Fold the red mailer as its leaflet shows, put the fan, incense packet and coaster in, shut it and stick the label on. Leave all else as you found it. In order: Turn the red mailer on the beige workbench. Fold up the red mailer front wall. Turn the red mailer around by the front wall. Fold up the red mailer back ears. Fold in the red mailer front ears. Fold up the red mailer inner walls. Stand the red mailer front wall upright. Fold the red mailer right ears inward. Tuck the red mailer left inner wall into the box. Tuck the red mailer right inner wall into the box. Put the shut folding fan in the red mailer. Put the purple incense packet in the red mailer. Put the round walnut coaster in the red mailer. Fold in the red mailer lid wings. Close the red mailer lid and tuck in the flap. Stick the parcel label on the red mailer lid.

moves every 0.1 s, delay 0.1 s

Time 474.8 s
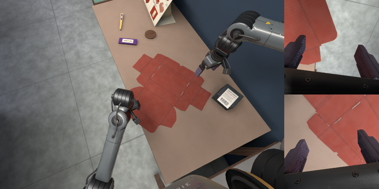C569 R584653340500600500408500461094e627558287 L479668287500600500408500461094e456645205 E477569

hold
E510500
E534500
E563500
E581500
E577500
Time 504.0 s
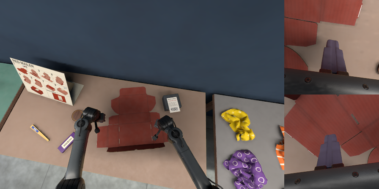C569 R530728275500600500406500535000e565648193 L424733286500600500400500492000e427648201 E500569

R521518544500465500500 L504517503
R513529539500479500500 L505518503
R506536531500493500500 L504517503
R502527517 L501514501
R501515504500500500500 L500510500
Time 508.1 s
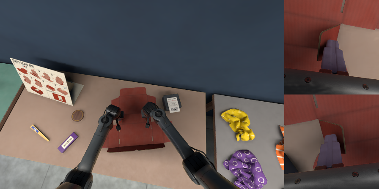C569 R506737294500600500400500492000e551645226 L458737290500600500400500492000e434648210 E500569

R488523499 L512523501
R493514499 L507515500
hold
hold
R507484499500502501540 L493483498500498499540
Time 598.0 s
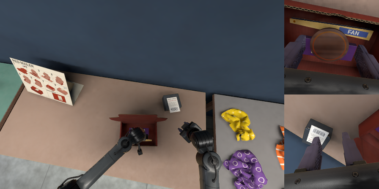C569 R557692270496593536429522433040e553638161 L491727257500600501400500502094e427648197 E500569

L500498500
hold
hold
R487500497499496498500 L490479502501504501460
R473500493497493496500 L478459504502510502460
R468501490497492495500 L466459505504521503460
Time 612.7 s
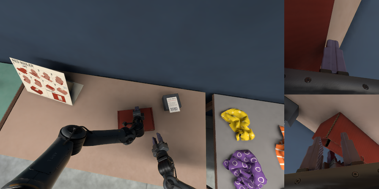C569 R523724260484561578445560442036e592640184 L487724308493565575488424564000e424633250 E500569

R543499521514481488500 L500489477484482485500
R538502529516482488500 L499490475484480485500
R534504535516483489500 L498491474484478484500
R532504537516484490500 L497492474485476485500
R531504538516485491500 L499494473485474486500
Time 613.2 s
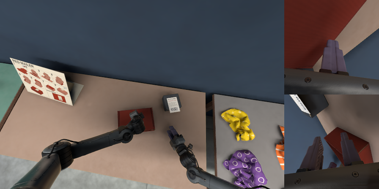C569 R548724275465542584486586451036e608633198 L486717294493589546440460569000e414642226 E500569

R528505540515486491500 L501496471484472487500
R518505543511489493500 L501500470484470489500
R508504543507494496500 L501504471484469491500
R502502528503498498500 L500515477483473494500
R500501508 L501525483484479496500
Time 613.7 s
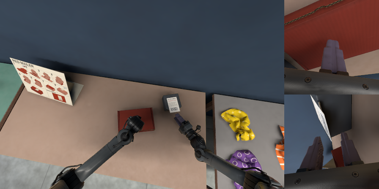C569 R558727298453528584505595470036e602636211 L487717278498599513405494532000e431649203 E500569

L503522489490488497500
R500500499500500500500 L501515496
L498513499
L499512499
R500501499 L499508499
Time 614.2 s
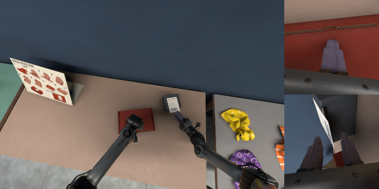C569 R558727299453529583506595470036e602636211 L487727274500600501402500518000e438649201 E500569

L500503499
hold
hold
R499500509500500500464 L499495499499500501530
R497500517 L498487500
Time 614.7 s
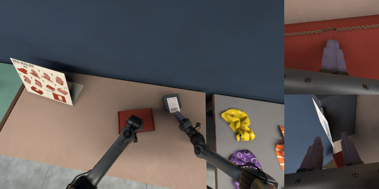C569 R558727299453529583506595470036e602636211 L487728274500600501402500518000e438649201 E500569

R497500514 L494484507500498500500
R499500505 L490488511500496499500
L488493512500495500500
L487496513500494500500
L485497514500494500500
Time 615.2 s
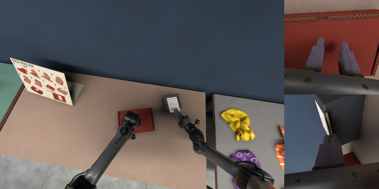C569 R557726304453527584505596472000e600637214 L482721279500600500400500510030e437649202 E500569

R501503498 L485497513500495500500
R501489493 L486497513500494500500
R502473487 L486497514500494500500
R504466480 L487498512500495500500
R503467481e533474492 L486498513500495500500
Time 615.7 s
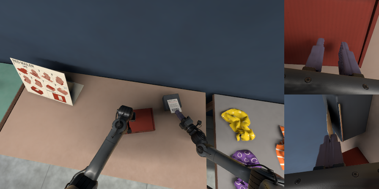C569 R558716299453529583506595470000e612629210 L474720286500600500400500499030e438649205 E500569

R501480488e519484497 L485498514501494501500
L487498513501494501500
L491498508500497500500
hold
hold
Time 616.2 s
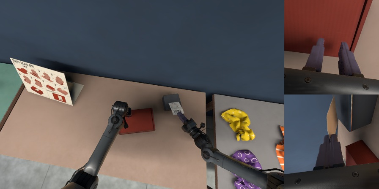C569 R558711296453529583506595470000e617625209 L468719292500600501400500492030e439649207 E500569

hold
R478498494
R457497487500501500500
R449497483
R450497483500502500500
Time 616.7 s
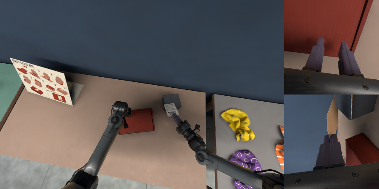C569 R546710292454529584505595470000e615627208 L468719291500600501400500492030e439649207 E500569

R451496484
R450496484500501500500
R451497484500502500500
R451498485
R450501488e467518498
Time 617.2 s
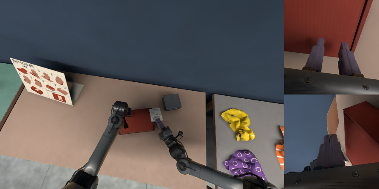C569 R519708283456529585505595470000e602637204 L468719291500600501400500492030e439649207 E500569

R450506491e462518501 L502500501
R449509494e457517500 L512499504500503500500
R453511495e456514499 L523499506500507500500
R473514496e468509499 L527498506500509500500
R493518496 L528498506500509500500
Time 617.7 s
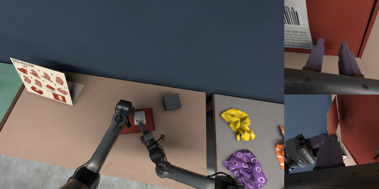C569 R492714278457529586504595470000e578647203 L475719294499600501400499500029e441648212 E500569

R499519494 L533498505500509499500
R501518494 L529500505500508499500
R501518494 L521507502500507500500
R501518495 L516514498500506500500
R501511497 L508515497
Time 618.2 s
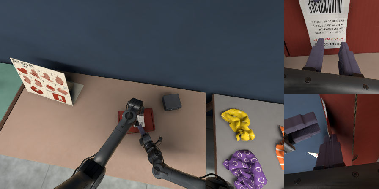C569 R492724275456529585504595470000e570648201 L490721295500600501401499515030e446647218 E500569

L502514498
L501514499
L501512499
L500507500
hold
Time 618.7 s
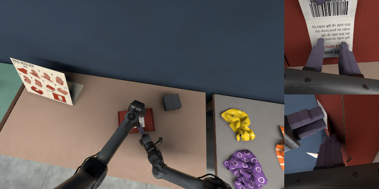C569 R492725275456529585504595470000e570648201 L490727295500600501401500516030e448646219 E500569

hold
R500500499500501500510
R500499499500501500509
R500498499
R501497498
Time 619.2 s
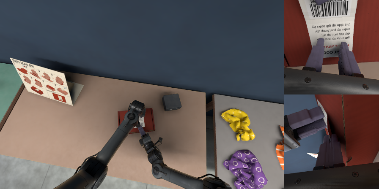C569 R492725275457529585504595470000e570648201 L490727295500600501401500516030e448646219 E500569

R501497495
R502499490
R502499487
R502498489 L500504498
R502496483 L500498497
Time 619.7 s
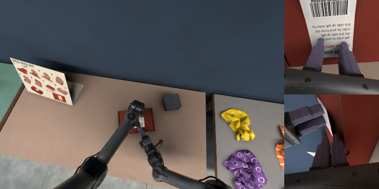C569 R492723271457529586504595470008e571648198 L490727295500600501401500516030e448646218 E500569

R505494473 L500492493
R511493472497501501500 L502493481
R517492479495502502500 L503500473
R524492489493503503500 L502508480
R528493498491504504500e532490499 L501511493
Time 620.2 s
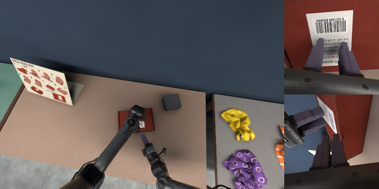C569 R498720259458533585502593464008e579646192 L491725286500600501401500516030e445648213 E500569

R531493504491505504500e532489502 L500509500
R531494504491505504500 L500505501
R530495503490505504500 L500498498
R530494503490505504500 L500491493
R530493503490504504500 L502492482
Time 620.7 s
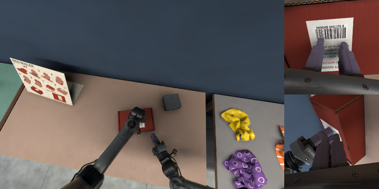C569 R517716261464547581489584447008e600638192 L491725284500600501401500516030e443648210 E500569

R531494503490504504500 L503500473
R531494503490505504500 L503508480
R530494503490505504500 L500511493
R530494505491505504500 L500508500
R528494504491504503500 L500505501
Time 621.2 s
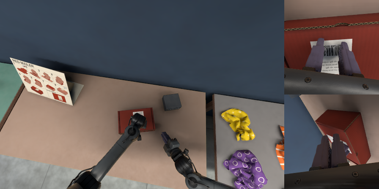C569 R534712263467559574478571433008e615627193 L492727276500600501401500515030e441648205 E500569

R518496502494502502500
R506499502499501501500
hold
hold
R500499500500500500540 L495486500499499500540
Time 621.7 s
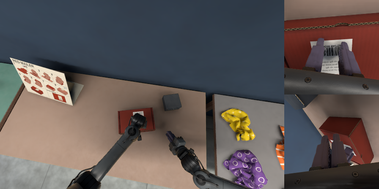C569 R539711263467562571475567430008e619623194 L492727276500600501401499515030e441648205 E500569

R500498500500500500540 L488469499499496500500
R499497500500500500540 L475469499500491499500
R500497500500500500540 L462479497500487500500
R500498499500500500540 L456485497500485500500
R500499500500500500529 L455487498500484500500
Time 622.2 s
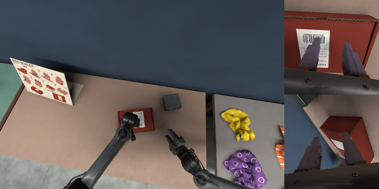C569 R539710263467562571475567430048e619623194 L479715275500600501400500500050e434649199 E500569

R500498500 L455487497500484500500
R500498500 L455487497500484500500
R500498500 L455488497500484500500
R500498500 L458489497500485500500
L475493498500491501500
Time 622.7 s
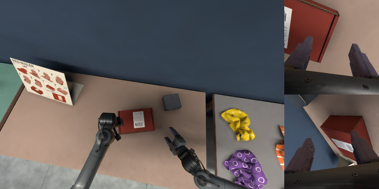C569 R538709263467562571475567430070e620622194 L452707273501600501406501467070e430647186 E500569

L493498499500497501500
L500500501
hold
hold
hold
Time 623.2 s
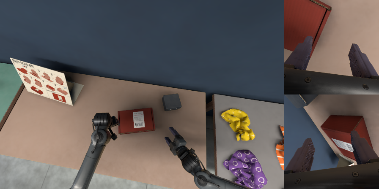C569 R538709263467562571475567430070e620622194 L450707273500600501407500464070e429647186 E500569

hold
R499500500
hold
hold
hold
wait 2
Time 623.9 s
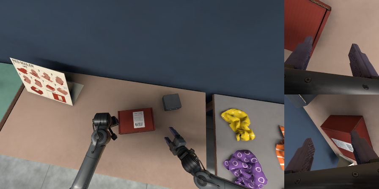C569 R538709263467562571475567430070e620622194 L450707273500600501407500464070e429647186 E500569

hold
hold
hold
hold
hold
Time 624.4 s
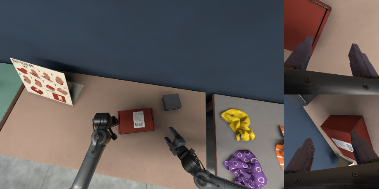C569 R538709263467562571475567430070e620622194 L450707273500600501407500464070e429647186 E500569

done
